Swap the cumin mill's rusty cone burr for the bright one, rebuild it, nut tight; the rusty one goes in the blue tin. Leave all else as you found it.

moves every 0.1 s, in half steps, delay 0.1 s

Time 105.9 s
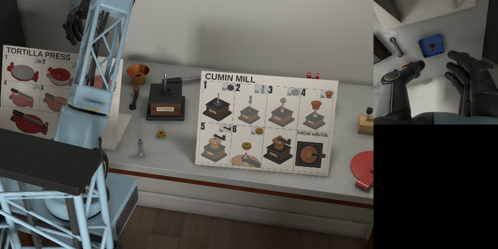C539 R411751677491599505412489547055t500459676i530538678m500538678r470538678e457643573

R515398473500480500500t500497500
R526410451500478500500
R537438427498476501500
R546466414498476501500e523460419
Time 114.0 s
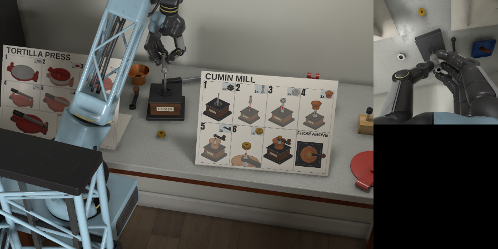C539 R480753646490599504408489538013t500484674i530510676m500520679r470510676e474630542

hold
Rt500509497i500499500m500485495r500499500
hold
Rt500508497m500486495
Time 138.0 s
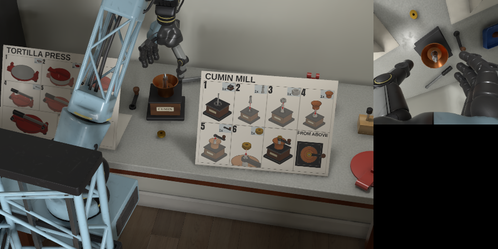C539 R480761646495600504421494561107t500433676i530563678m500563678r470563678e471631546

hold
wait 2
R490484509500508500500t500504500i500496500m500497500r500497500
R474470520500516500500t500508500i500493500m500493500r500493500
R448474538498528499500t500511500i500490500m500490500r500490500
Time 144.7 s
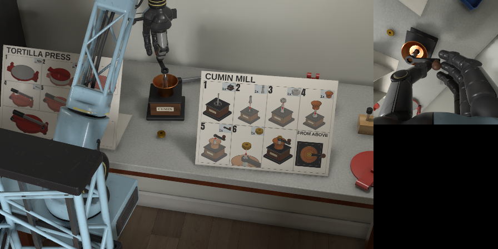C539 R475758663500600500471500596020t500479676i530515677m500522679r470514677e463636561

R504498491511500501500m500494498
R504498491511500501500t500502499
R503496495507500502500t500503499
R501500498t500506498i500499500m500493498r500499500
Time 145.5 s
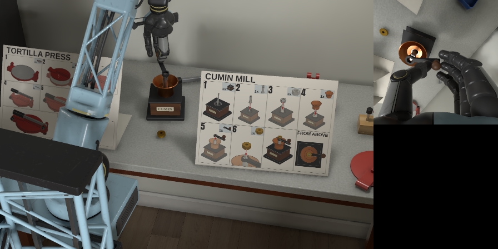C539 R476760662498600509471491595019t500479676i530514677m500522679r470513677e464633556

R501512496t500504499i500501501m500493498
R501510498t500502499i500502501m500493498r500502500
R500506500m500493498r500502500
R501502504i500502500m500493498
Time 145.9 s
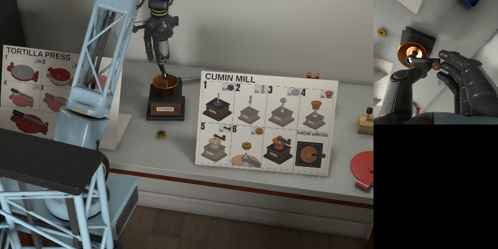C539 R476762662497599510471490595020t500480676i530515677m500523679r470515677e465634556

R499500504t500501500
R499500504t500503499m500491497
R498500507498500499500t500506498i500499500m500491497r500498500
R498502507t500508498i500498500m500490497
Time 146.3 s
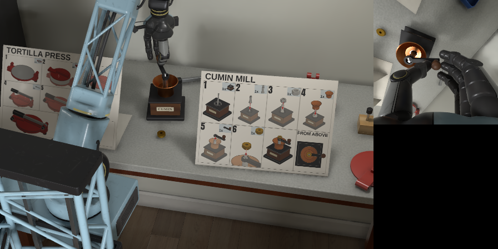C539 R476763662497600509471490595020t500479676i530516677m500521679r470516677e465634557

R498504507495500497500t500508497
R499506502493500496500m500491497
R499506504491500496500t500505499m500492498
R499508504491500498500t500503499i500501500m500493498r500501500
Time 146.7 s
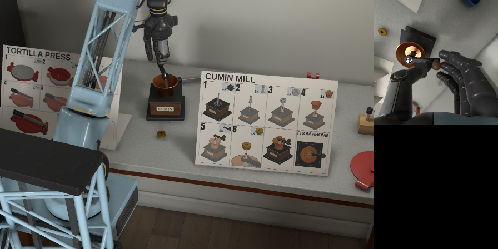C539 R475763663499600506471494595019t500480676i530515677m500522679r470514677e464636560

R501508502491500498500t500502499i500502500r500502500
R500508500493500498500t500502499m500494498
R499510498493500498500
R499510498493500498500t500504499m500493498
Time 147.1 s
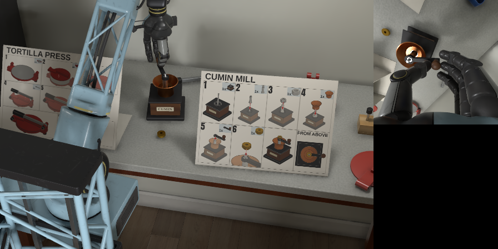C539 R475765664501600499471501596020t500478676i530516677m500521679r470515677e464638564

R499508498t500506498i500499500m500492498r500499500
Rt500508497i500498499m500491497r500498499
Rm500490497r500498500
Rt500505498i500499500m500491497
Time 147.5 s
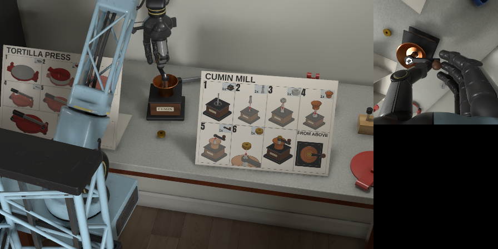C539 R475767663501600497471504596019t500480676i530515677m500522679r470515677e464640566

Rt500504499
hold
Rt500503499m500492497r500501500
Rt500502499i500501500
Rt500501500m500493498r500502501
Ri500502501
Ri500501500m500495499r500501500
Rt500501500i500499500m500498500r500500499
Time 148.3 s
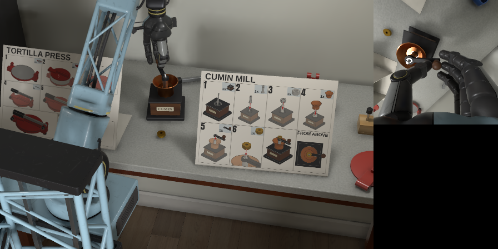C539 R475767663501600497471504596020t500479676i530516678m500523679r470515678e464640566

R500500500500498500500t500500499i500499500m500500499
Rt500499500i500500499m500500499
R500494500i500501500m500500499r500501501
R500474500t500498500i500502500m500501500r500502500
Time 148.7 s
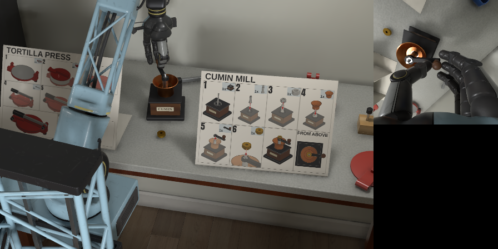C539 R475767663502600497470504595022t500479676i530516677m500524679r470515677e464640566

R500448500t500496500i500504500m500503500r500504500
R499420498t500493500i500509501m500506500r500509500
R499402498498498501500t500490500i500512501m500508500r500512501
R500392494500494500500t500488500i500514501m500509499r500514501
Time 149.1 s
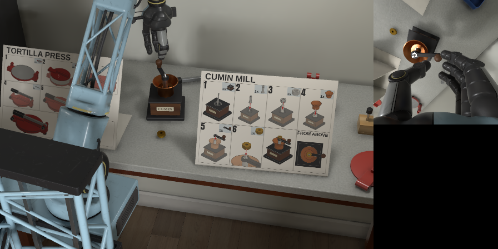C539 R475754663502600497470503595031t500474676i530521677m500528679r470521677e462637562

R500394485500490500500t500488500i500513500m500510499r500514500
R501404460500484500500t500488500i500513500m500511499r500513500
R502424435500478500500t500490500i500510500r500510500
R502452412501476502500m500504500
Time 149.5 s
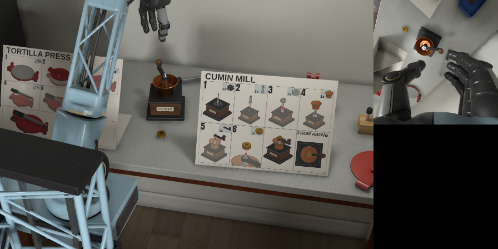C539 R475733658502600498461503592055t500461676i530537678m500540678r470537678e458630553

R502474398501474502500
R502492391501472502500
R502498389501468502500r500501500
R504502391501468502500
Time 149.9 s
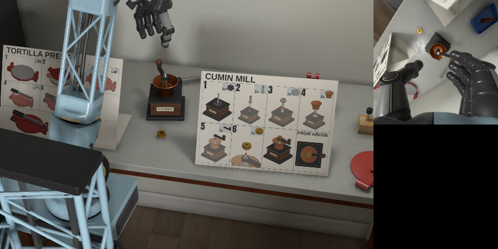C539 R476728637501600500443501582062t500457676i530541678m500542678r470541678e452620533

R503510393501466502500
R503530401499466502500
R503552414499466502500
R504580443499466502500
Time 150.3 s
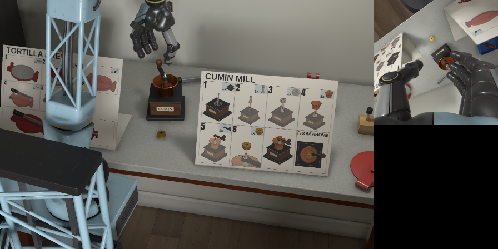C539 R476733615500600501425499566063t500456676i530541678m500542678r470541678e443614516

R503598468501466502500
R501608487501466502500
R501608496501468502500
R500606500501470502500e564522548
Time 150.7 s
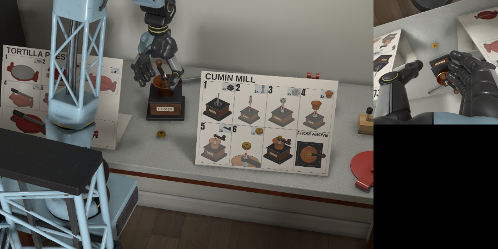C539 R477753608498600501410497545063t500456676i530541678m500542678r470541678e446615518

R501608502501470502500
R502608499502472501500
R500608500502476501500
R500606500502480501500
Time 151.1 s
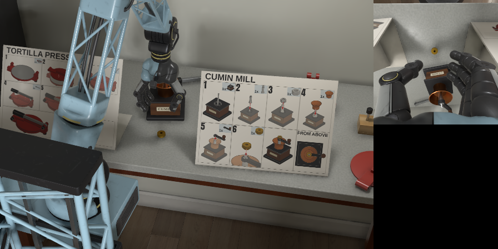C539 R477773608496600500404496527063t500456676i530541678m500542678r470541678e460621530

R500602500502482499500
R500578500502488499500
R498552501
R500526500500498500500
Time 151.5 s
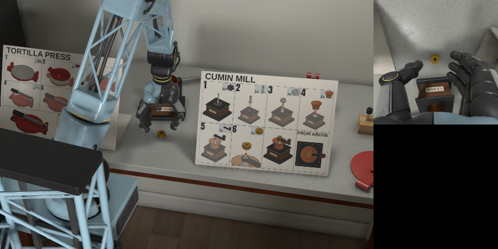C539 R477795608495600500401495514063t500456676i530541678m500542678r470541678e472629543

R502512499
hold
hold
hold
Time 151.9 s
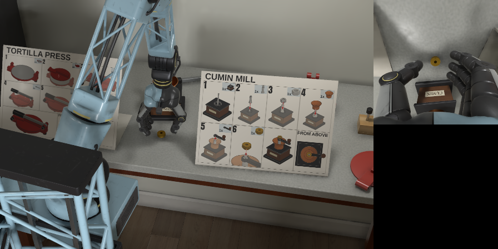C539 R477798608495600500401495513063t500456676i530541678m500542678r470541678e473631546

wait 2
R500510500t500504500i500497500m500497500r500497500
R500522500t500507500i500493500m500493500r500493500
R501528502t500510500i500490500m500490500r500490500
R501524502t500512500i500488500m500488500r500489500
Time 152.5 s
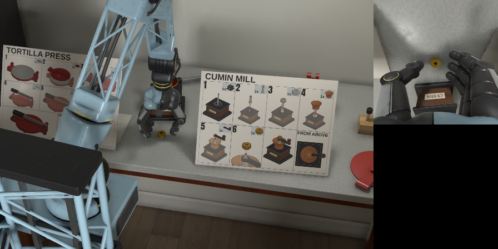C539 R477801608495600500401495513055t500460676i530537678m500538678r470538678e474633547

R500516500t500512500i500488500m500488500r500488500
Rt500512500i500488500m500488500r500488500
R498504501502500499500i500494500m500493500r500493500
Rt500505499i500498500m500498500r500499500
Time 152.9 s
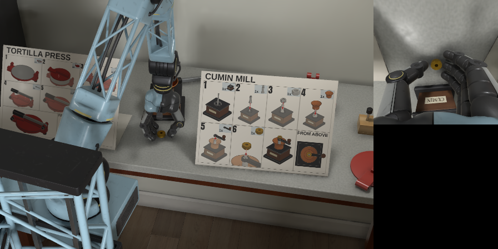C539 R477803609495600500401495513030t500471676i530524678m500525678r470524678e475634550

Rt500509497i500496499m500496499r500497499
Rt500512496i500494498m500494498r500494498
Rt500512496i500493498
Rt500509497i500496499m500493498
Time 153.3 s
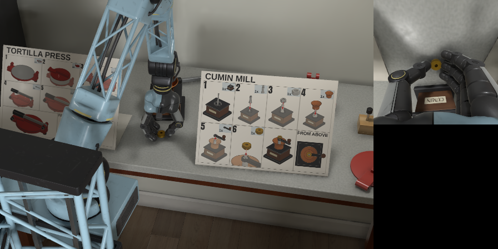C539 R477803609495600501401495513023t500478675i530519677m500523678r470519677e475634550

Ri500498500m500491498
Rt500507498i500499500m500490497r500499500
Ri500499500m500489497
Rr500499500
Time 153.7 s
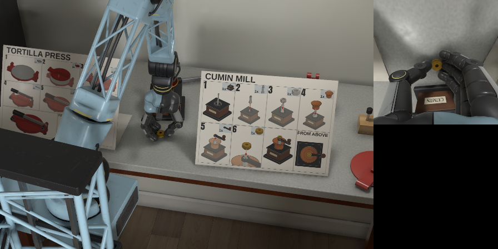C539 R477803609495600501401495513022t500479674i530516676m500525678r470517676e475634550

R500496500
R500490500
R500472500
R500450500
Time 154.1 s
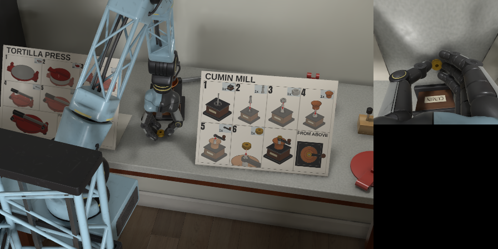C539 R477802609495600501401495513022t500479674i530515676m500524678r470516676e475634549

R499424498500492500500
R499408498500482500500
R500400500498470501500
R501398502498462501500
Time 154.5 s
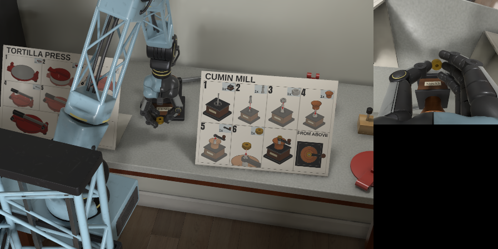C539 R477788608495600501400495507022t500479674i530515676m500524678r470516676e470627538

R500396506498454501500
R499398511500450500500
R501408533501446502500
R501422556498442501500
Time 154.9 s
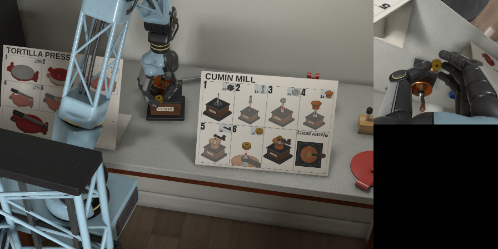C539 R477764610496600499404496471022t500479674i530515676m500525678r470516676e462620526

R504448580498442501500
R502470595498444501500
R502488603498448501500
R501500606500450500500
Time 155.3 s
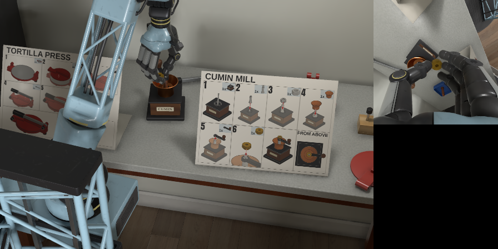C539 R477754627496600496424495435022t500479674i530515676m500525678r470516676e467623530

R501512599502456499500
R502520587502464499500
R501530554502476499500
R500536523502486499500t500507498i500499500m500488496
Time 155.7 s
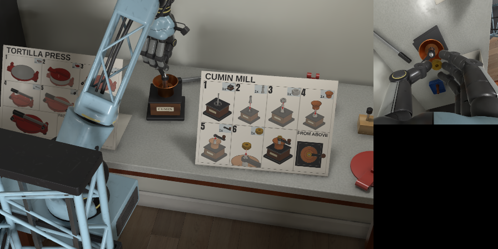C539 R477757647497600495447494416022t500479674i530515676m500524678r470516676e478634546

R501526502502494499500
R500512500
hold
hold
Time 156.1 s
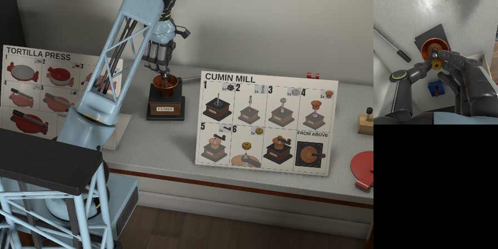C539 R477761648498600495450494413022t500479675i530514676m500524678r470516676e481637550

hold
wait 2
R507500496
R515502494
R519502493
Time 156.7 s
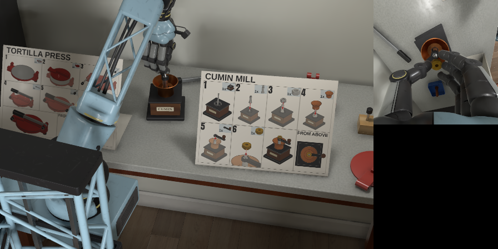C539 R478761648498600495450495413022t500479675i530514676m500524678r470516676e481637549

R515504494
R507506496
R501506498
R500508500
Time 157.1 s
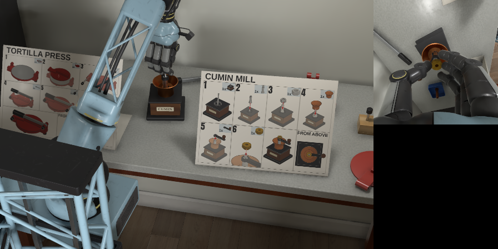C539 R481762646498600495450495413022t500479675i530514676m500524678r470516676e482637549

R500508500
R500510500
R500510500
R500512500
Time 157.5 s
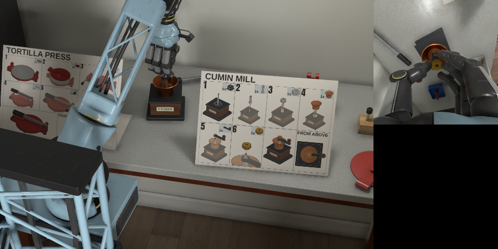C539 R481764646498600495450495413022t500479675i530514676m500524678r470516676e483638549

R502510499
hold
R502502499500508500500
R503502497500542500500
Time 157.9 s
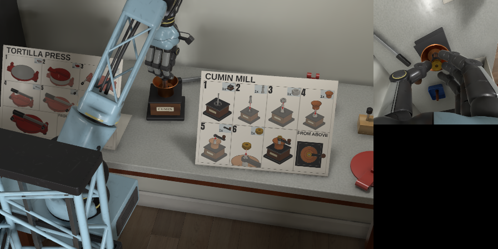C539 R480766647497600495450495413022t500479675i530514676m500524678r470516676e483638550

R503500497500578500500
R503500497500598500500
R503500497500600500500
R503500495500600500500
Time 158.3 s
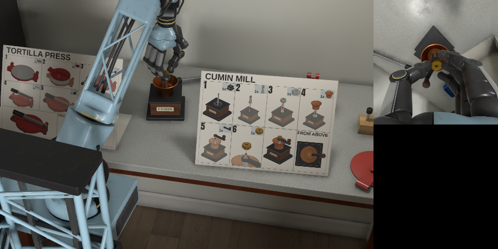C539 R481766646496600497416495445022t500479675i530514676m500524678r470516676e478636550

R501500496500600500500
R501500496500598500500
R499500496500596500500
R499500498500596500500
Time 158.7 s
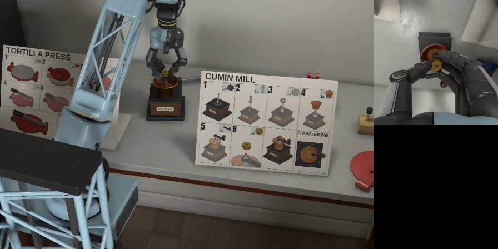C539 R481766646495600501401495514022t500479675i530514676m500524678r470516676e471633550

R499500498500596500500
R499500498500592500500
R498500499500590500500
R498500499500590500500
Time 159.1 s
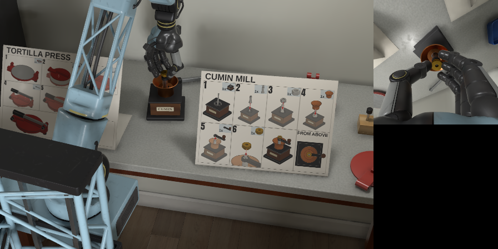C539 R481766645496600504433495574022t500479675i530514676m500524678r470516676e463630551

R498500499500588500500
R498500501500586500500
R498500501500586500500
R498500501500586500500
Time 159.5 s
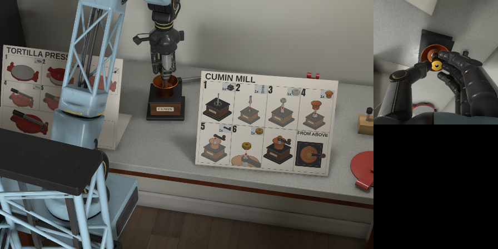C539 R480766645499600505492495600022t500479675i530514676m500524678r470516676e455629552

R499500502500586500500
R499500502500588500500
R499500502500588500500
R499500502500586500500
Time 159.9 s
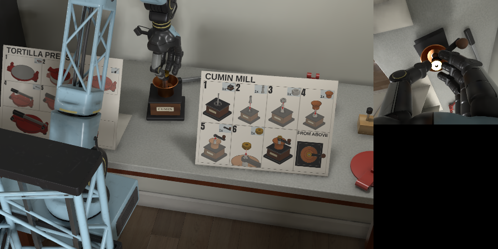C539 R480766645503600505553495585022t500478675i530514676m500524678r470516676e448628554

R499500502500588500500
R499500504500590500500
R501500504500590500500
R501500504500590500500
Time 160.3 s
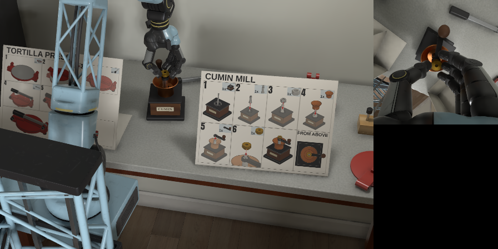C539 R480766646505600503590495543022t500478675i530514676m500524678r470516676e441629558

R501500504500592500500
R501500504500594500500
R502500501500594500500
R503500503500594500500
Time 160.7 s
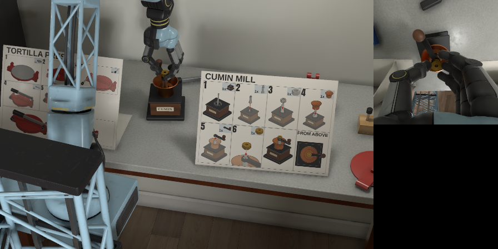C539 R480766646505600499597495477022t500478675i530514676m500523678r470516676e435631562

R503500503498594501500
R502500501500596500500
R502500501500576500500
R502500501500538500500
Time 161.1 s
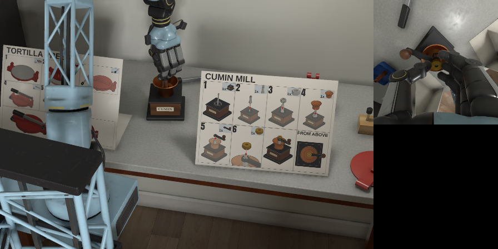C539 R480766646503600496553495415022t500478675i530514676m500524678r470516676e429634566

hold
hold
R501502498505498503500t500506499m500491498r500499500
R503502495509498504500t500502499m500497499
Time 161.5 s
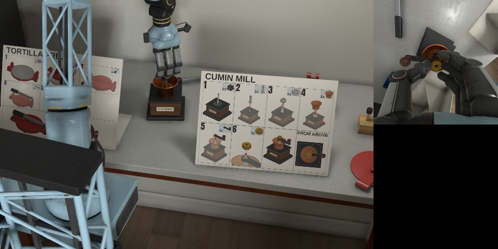C539 R480766647502600495537495407022t500478675i530514676m500524678r470516676e427634567

R503502495509498504500t500499500m500501500r500501500
R501506496504492501500i500501500
R501506498500460500500t500500499i500502500m500502500r500502500
R501502498500426500500r500502500
